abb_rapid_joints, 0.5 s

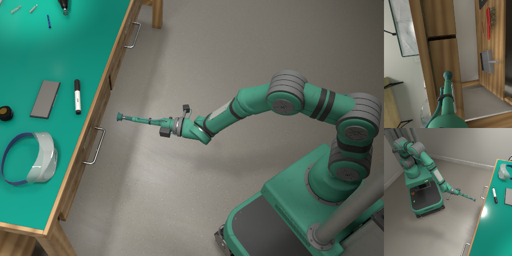R joints -35 16 61 75 9 -67 110, 667 477 43, 73 68 -10, -5 -10 -99, 40. Torso joints 363. Camera -97 825 1276, 40 -37 -84, -58 -81 8
MoveAbsJ [-35.1,16.3,61.3,75.1,9.0,-67.0,110.1], vmax, fine, tool0;
g_MoveTo 40.0;
Set_torso [362.8];

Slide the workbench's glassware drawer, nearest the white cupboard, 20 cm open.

MoveAbsJ [-35.2,28.5,58.7,62.2,8.2,-70.5,115.2], vmax, fine, tool0;
